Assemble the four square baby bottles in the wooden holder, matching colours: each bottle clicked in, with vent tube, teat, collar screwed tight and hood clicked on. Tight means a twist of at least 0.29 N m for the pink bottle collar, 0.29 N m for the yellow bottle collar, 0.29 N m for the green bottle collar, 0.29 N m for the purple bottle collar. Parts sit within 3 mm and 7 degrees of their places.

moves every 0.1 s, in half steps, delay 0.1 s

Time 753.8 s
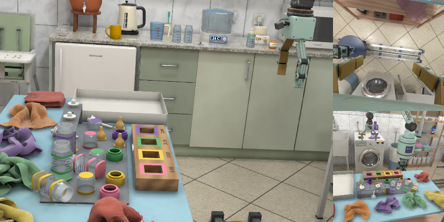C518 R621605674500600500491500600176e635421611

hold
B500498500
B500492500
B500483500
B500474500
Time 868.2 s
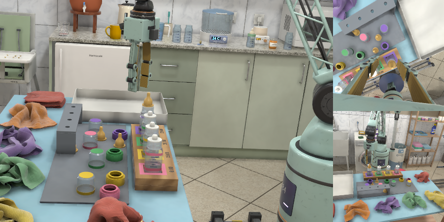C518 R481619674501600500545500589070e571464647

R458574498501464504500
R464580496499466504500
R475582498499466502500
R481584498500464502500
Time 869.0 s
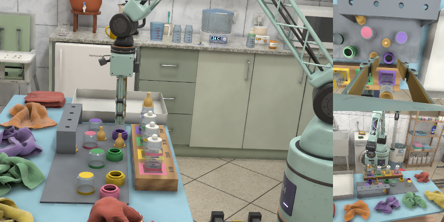C518 R468651673501600500496500600070e545481651

R502514500
hold
hold
hold
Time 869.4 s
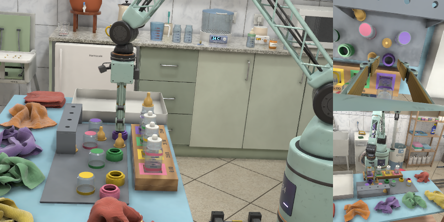C518 R468656673501600500492500600070e543483652

R502512501
R502522501
R502536501
R502542501
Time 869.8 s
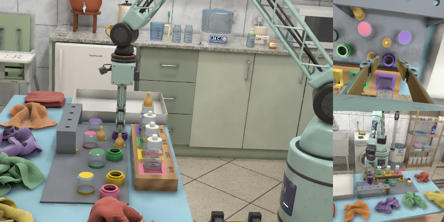C518 R468658673500600500492500600070e542484653

R500538500
R500524500
R500508500
R500502500499500502500
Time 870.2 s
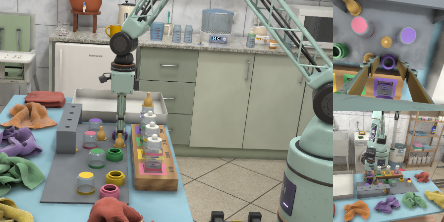C518 R468666673501600500492500600070e538488654

hold
R500500500500500500480
hold
hold
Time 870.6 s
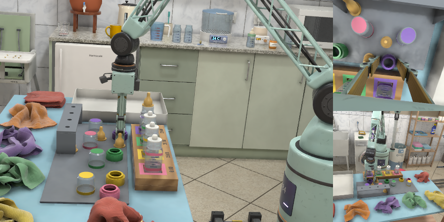C518 R468666673500600500492500600070e538488654

hold
hold
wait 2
R500500500500500500490
hold
